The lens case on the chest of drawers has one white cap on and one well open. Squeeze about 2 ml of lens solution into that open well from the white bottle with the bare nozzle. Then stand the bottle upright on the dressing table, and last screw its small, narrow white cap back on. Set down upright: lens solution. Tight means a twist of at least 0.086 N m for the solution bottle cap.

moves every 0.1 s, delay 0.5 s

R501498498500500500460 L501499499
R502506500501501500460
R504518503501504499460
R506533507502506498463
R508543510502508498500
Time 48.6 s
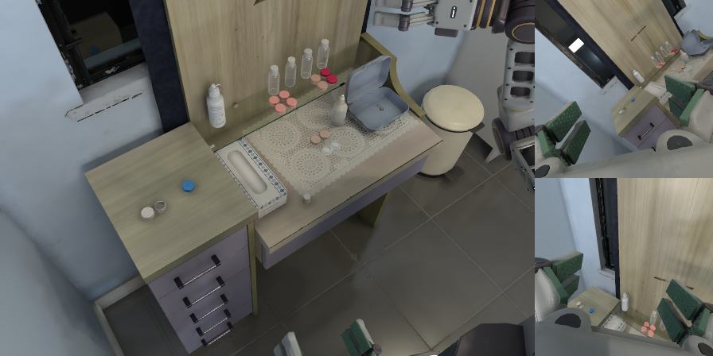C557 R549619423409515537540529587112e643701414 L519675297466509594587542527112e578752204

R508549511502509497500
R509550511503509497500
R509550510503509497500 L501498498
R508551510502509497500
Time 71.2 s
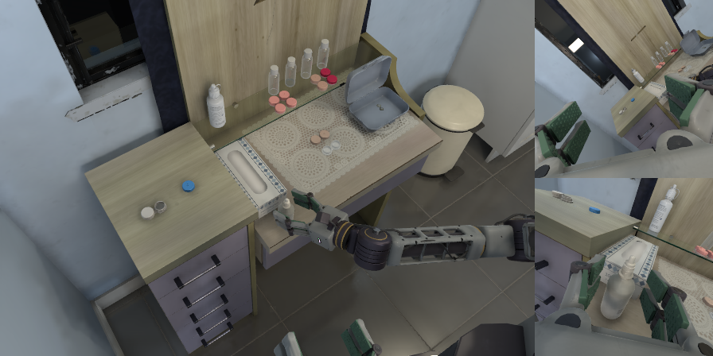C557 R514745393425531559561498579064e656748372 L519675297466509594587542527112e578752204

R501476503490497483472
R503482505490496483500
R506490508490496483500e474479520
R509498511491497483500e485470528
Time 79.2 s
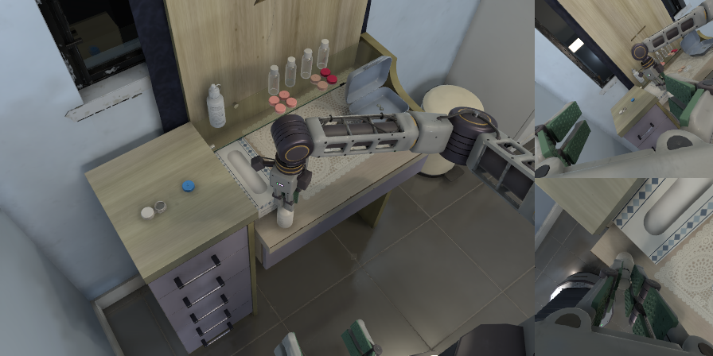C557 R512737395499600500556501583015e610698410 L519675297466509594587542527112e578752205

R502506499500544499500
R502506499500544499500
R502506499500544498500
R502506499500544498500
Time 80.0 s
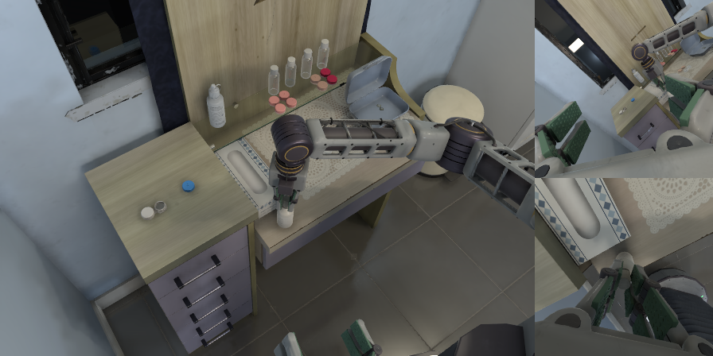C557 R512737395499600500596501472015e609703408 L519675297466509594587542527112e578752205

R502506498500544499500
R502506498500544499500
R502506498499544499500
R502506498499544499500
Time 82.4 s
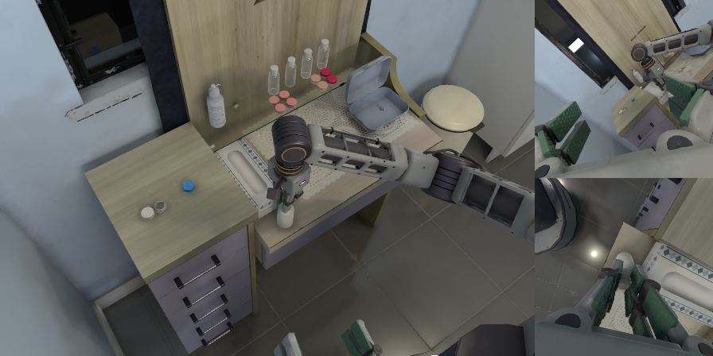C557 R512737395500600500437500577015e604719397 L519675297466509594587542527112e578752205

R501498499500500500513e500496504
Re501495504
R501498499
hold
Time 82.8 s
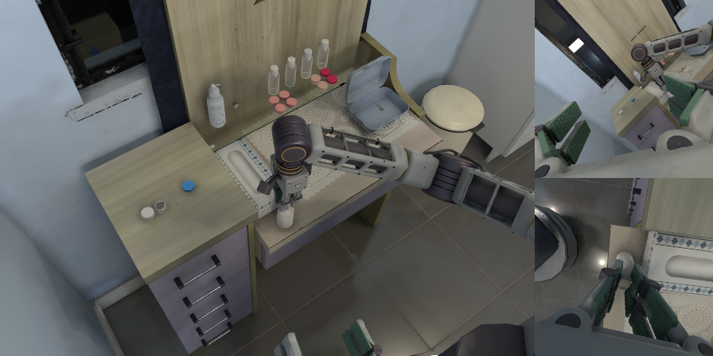C557 R512737395500600500458500591015e605719397 L519675297466509594587542527112e578752204

R501497498500497501500
R500497498500480501500e504481515
R500497499500461500500e508462527
R502497501500453500500e509454528
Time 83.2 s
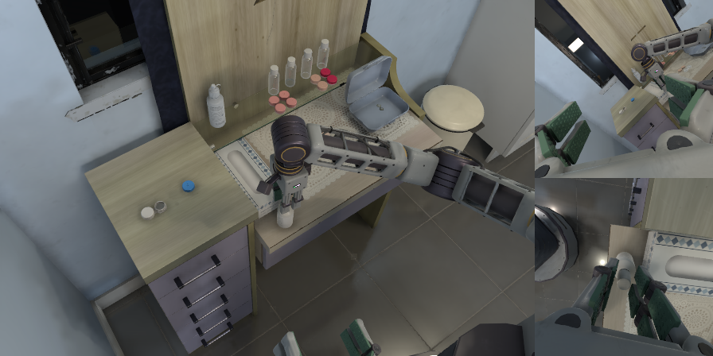C557 R512738395500600500458500591028e605718398 L519675298466509594587542527112e578752204

R502498500499453500500e508457522
R502498500499453500500e505462516
R501498500499454500500e502466512
R501497500499455500500e501470509
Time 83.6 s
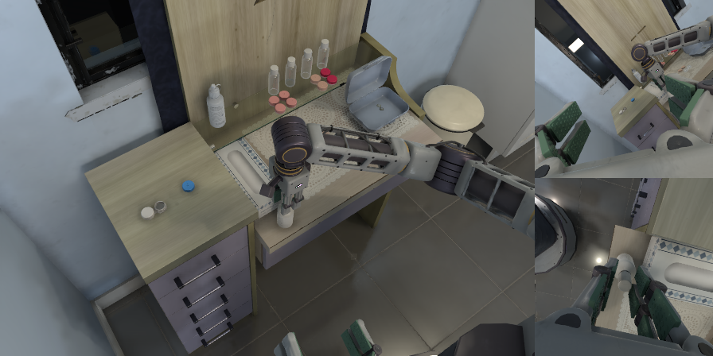C557 R511737394499600500442499582028e606715401 L519675297466509594587542527112e578752204

R501498500499457500500
R501498499499457501500e498493501
R501499499499457501500
R501498499500457500500
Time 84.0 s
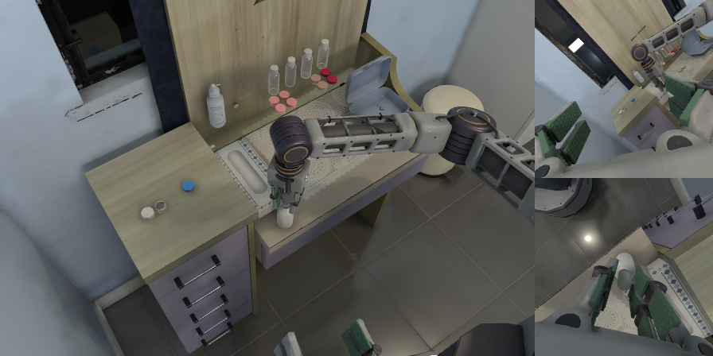C557 R512737394500600500406500535028e609698410 L519675297466509594587542527112e578752204

R501498499500458500500
R501498499500457500500
R501498499500457500500e498496500
R501498499500457500500
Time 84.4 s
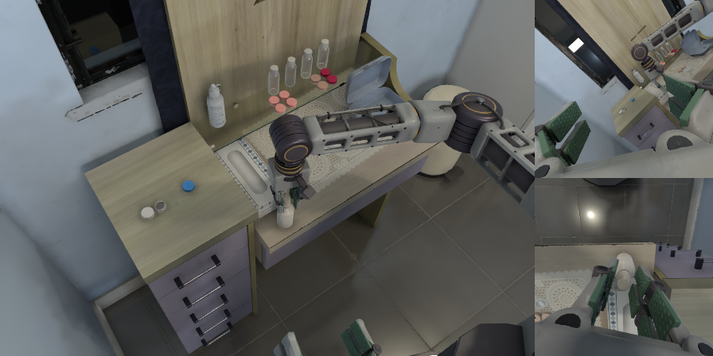C557 R512737395500600499407500464028e610689413 L519675297466509594587542527112e578752204

R501498499500458500500
R501498499500458500500
R501498499500467500500
R501498499500483500500
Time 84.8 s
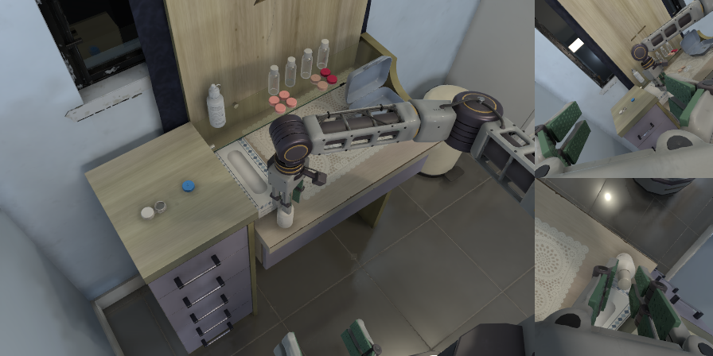C557 R512737395501600499445500417028e610689413 L519675297466509594587542527112e578752204

hold
hold
R500498499500500500482
hold
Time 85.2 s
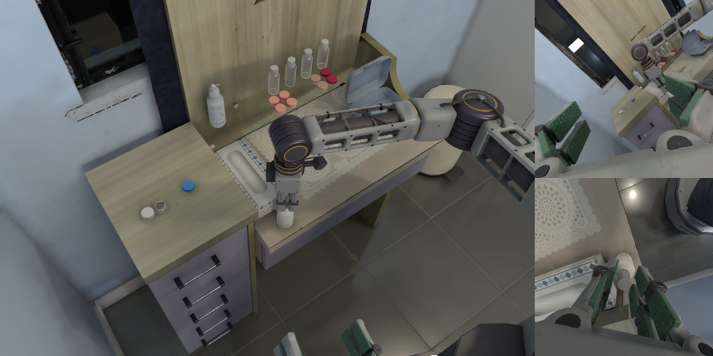C557 R512737395501600500502500400028e610688413 L519675297466509594587542527112e578752204

hold
hold
R501501499
R501505499
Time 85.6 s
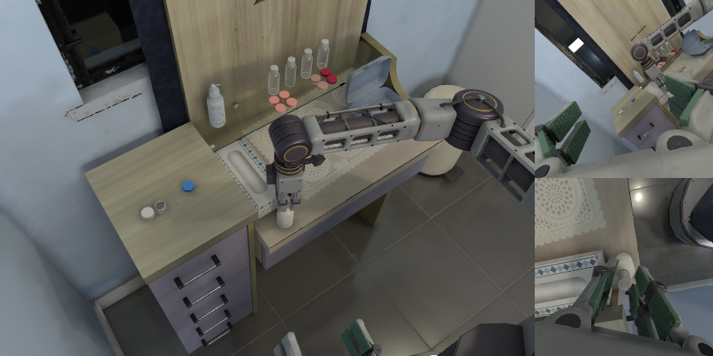C557 R512737395501600500510500401028e610688413 L519675297466509594587542527112e578752204

R502509499500500500490
R502512499
R501513499500509500500
R501513499500526500500
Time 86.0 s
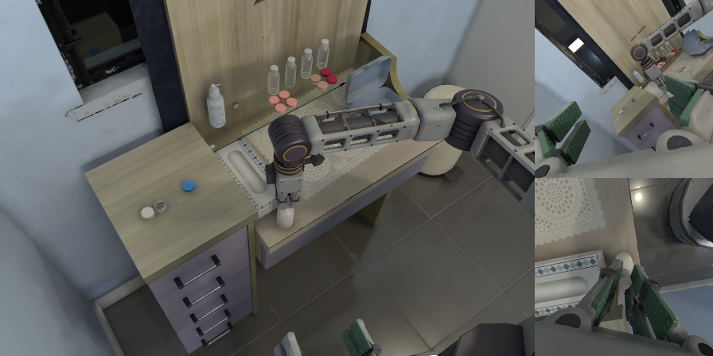C557 R512737395501600500510500401016e610688413 L519675297466509594587542527112e578752204

R501513499500538499500
R502513499500543499500e499503499
R502513499500543499500
R502513499500543500500
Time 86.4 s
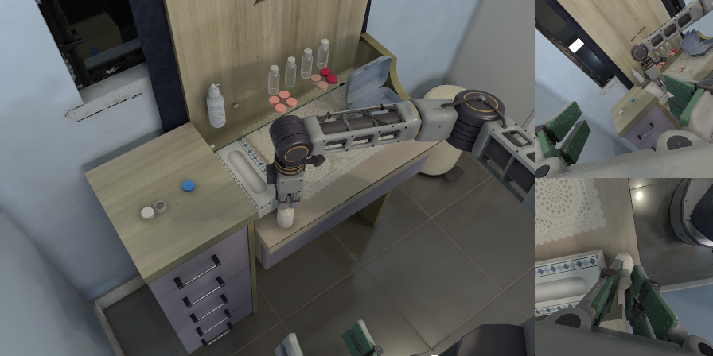C557 R512737395500600500509500400015e610688413 L519675297466509594587542527112e578752204

R502513499500543499500
R502513499500544499500
R502513499500544499500
R502513499500543500500
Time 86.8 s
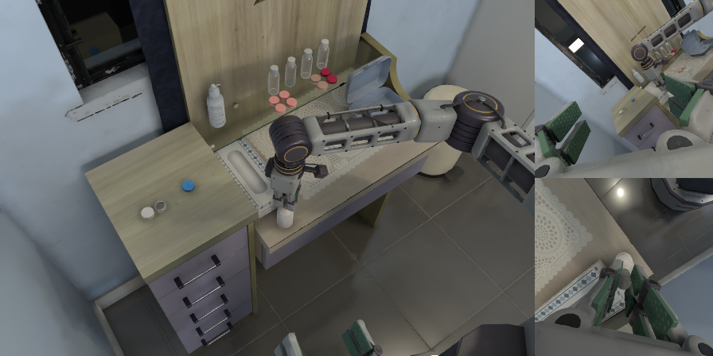C557 R512737395500600500465500406015e610688413 L519675297466509594587542527112e578752204

R502513499500543500500e501503500
R502513499500544499500e501502500
R502513499500544499500
R502513499500543499500
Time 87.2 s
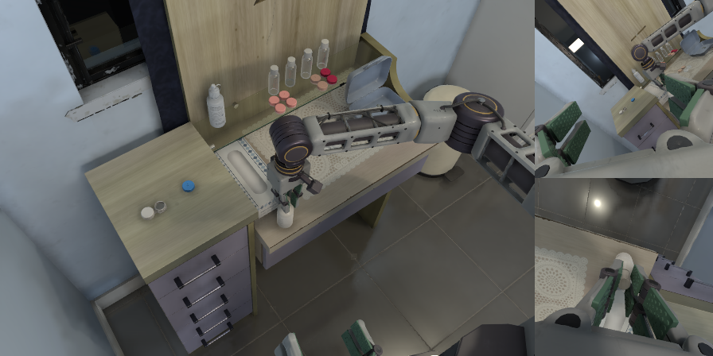C557 R512737395500600500413500451015e610689413 L519675297466509594587542527112e578752204

R502513499500543499500
R502513499500544499500
R502514500500544499500
R503514500500544499500
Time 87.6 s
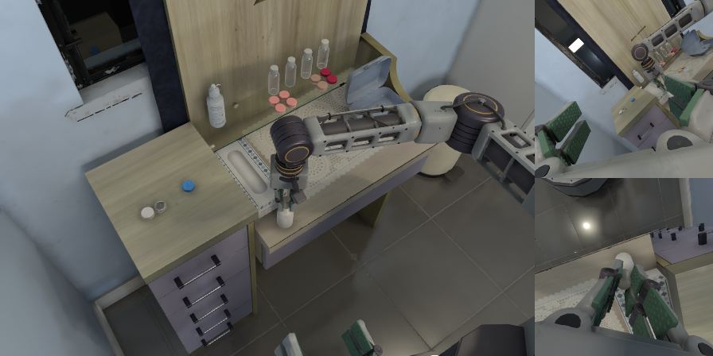C557 R512737394499600500401499511015e610690413 L519675297466509594587542527112e578752205

R503514500500537499500
R503514500500521499500
R503514500500508499500
hold
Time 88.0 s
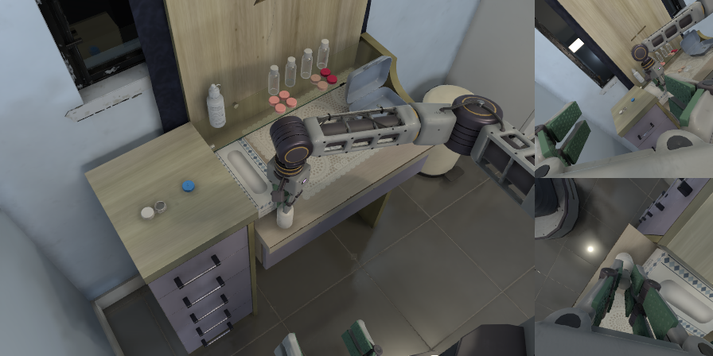C557 R511738394499600500425499566015e610691413 L519675297466509594587542527112e578752205

hold
R502506500
R502500500500500499530
R502498500
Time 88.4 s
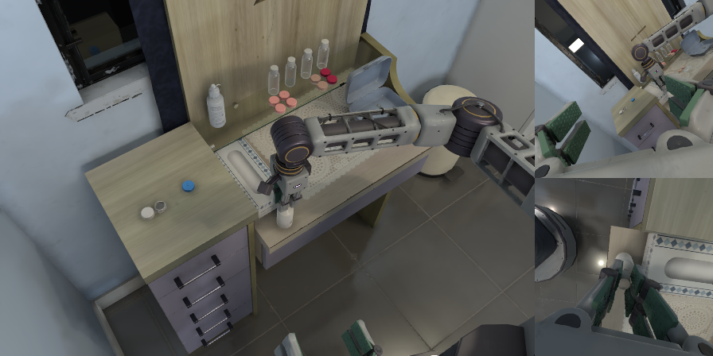C557 R511738394499600500458500591015e610692412 L519675297466509594587542527112e578752205

hold
R502496498
R502495498
R501487499
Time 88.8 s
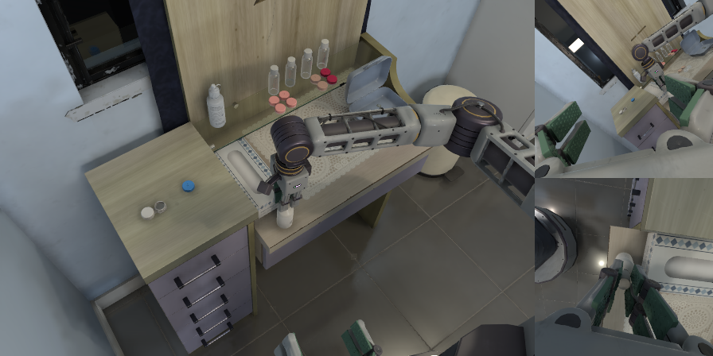C557 R511737394499600500458500591015e610692412 L519675297466509594587542527112e578752205

R501477499
R503468497501501502500
R506465495502500505500
R507473494503499506500e505506500
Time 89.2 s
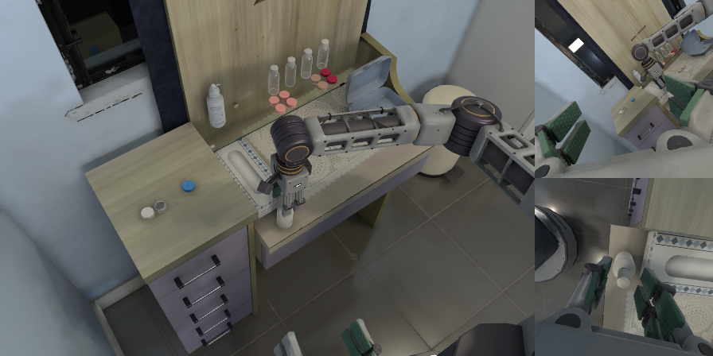C557 R512737395499600500458500591045e611692412 L519675297466509594587542527112e578752205

R507484495503500505500e502522495
R507493497502501503500e501528493
R506494497502500504500e502523494
R506492497502500504500e503518495
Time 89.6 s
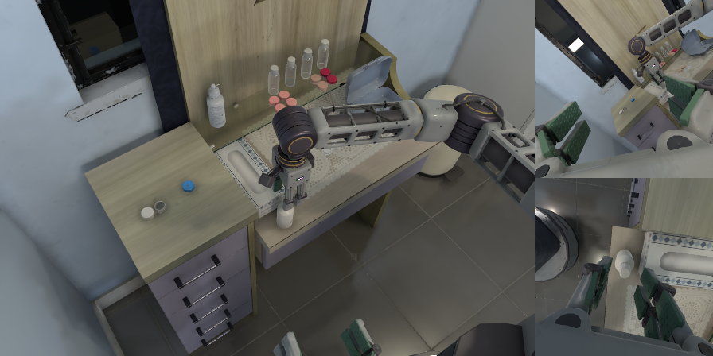C557 R512730394498600500459499591045e611690413 L519675297466509594587542527112e578752204

R507491496502500504500e502515495
R507491496502500504500e502514495
R508489495503500506500e504518494
R512483493505500509500e508522493
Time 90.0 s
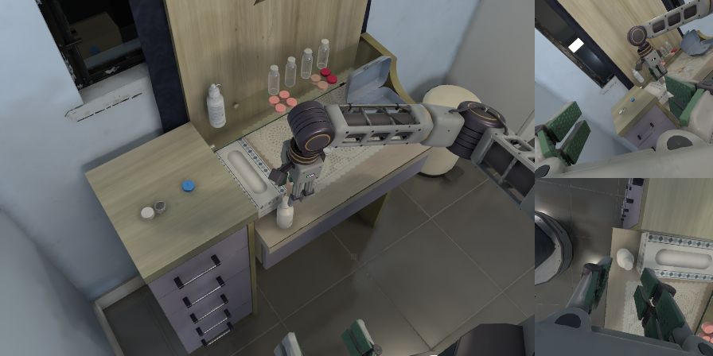C557 R515722393490599504459492591045e613696412 L519675297466509594587542527112e578752204

R517479491506500512500e512525492
R517479492506500511500e511521493
R513484494505500509500e508515494
R506490496e502508496
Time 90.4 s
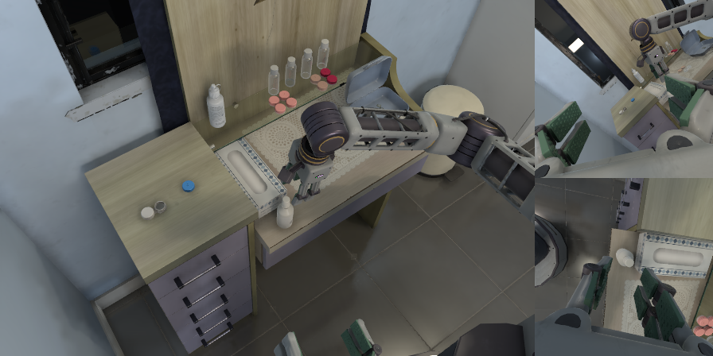C557 R518719392484598507460487590045e616702411 L519675297466509594587542527112e578752204

R502496498
hold
hold
hold
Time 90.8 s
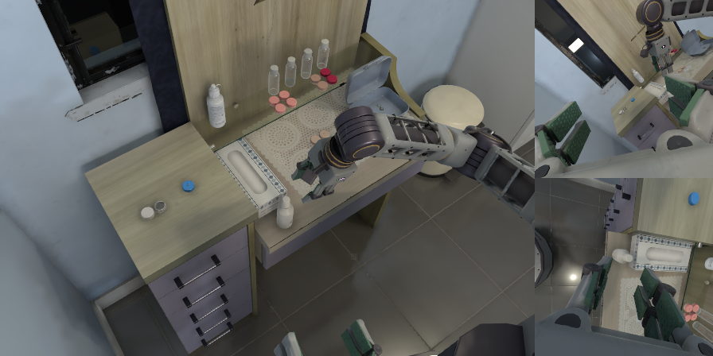C557 R524711389468594515463473589045e621711408 L519675297466509594587542527112e578752204

hold
hold
hold
hold
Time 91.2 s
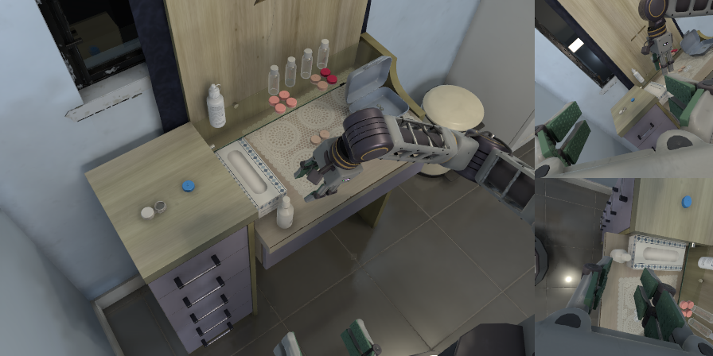C557 R524710388466593516463471588045e622713407 L519675297466509594587542527112e578752204

hold
hold
hold
hold
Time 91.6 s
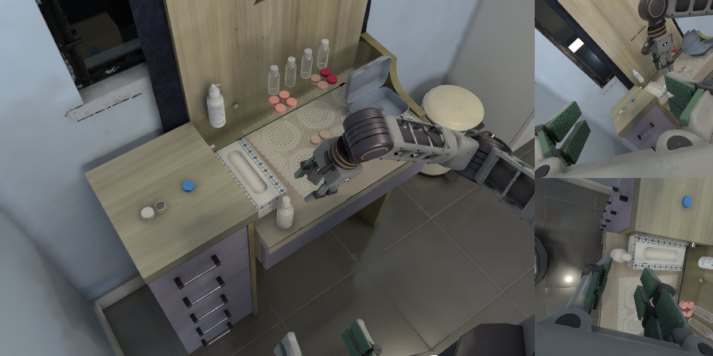C557 R525710388466593516463471588045e622713407 L519675297466509594587542527112e578752204

hold
hold
hold
hold
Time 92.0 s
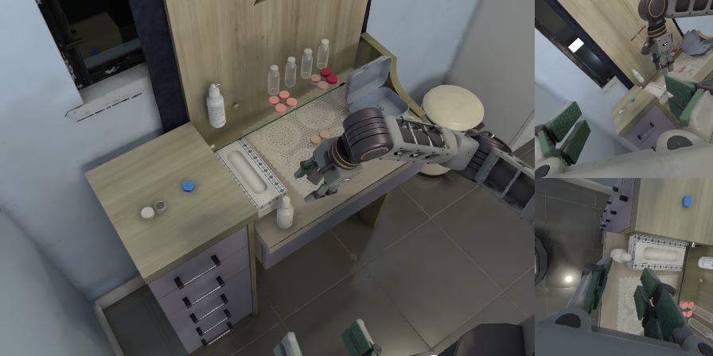C557 R524710388466593516463471588045e622713407 L519675297466509594587542527112e578752204

hold
hold
hold
hold
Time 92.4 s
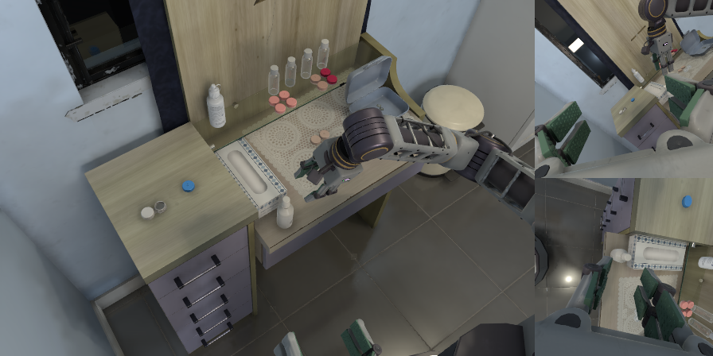C557 R524710388466593516463471588045e622713407 L519675297466509594587542527112e578752204

done
